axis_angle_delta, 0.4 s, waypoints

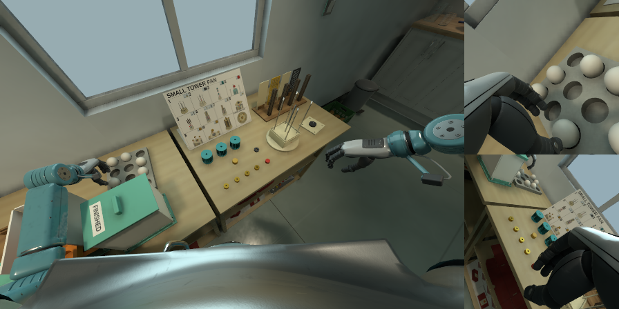R 340 -353 253, 3 2 -100, 51 86 3, 25, tips 15 27 125, 21 67 125, 5 67 125. L 434 507 92, 0 0 -100, -94 -33 0, 47, tips 15 -17 124, 21 -78 125, 4 -80 125. Base. Head -3 55. Camera 110 -4 675, 57 -3 -82, -5 -100 0

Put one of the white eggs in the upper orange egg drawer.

right position: 0.0 0.0 0.0; gripper: 2.6; thumb: 0.0 0.0 -0.1; index: 0.0 0.0 0.0; middle: 0.0 0.0 0.0
left position: 0.0 0.0 -1.2; rotation: 0.67 -0.74 0.04 0.1; gripper: 5.2; thumb: 0.0 0.4 0.0; index: 0.0 -0.3 0.0; middle: 0.0 0.0 0.0
base: 0.0 0.0 0.0
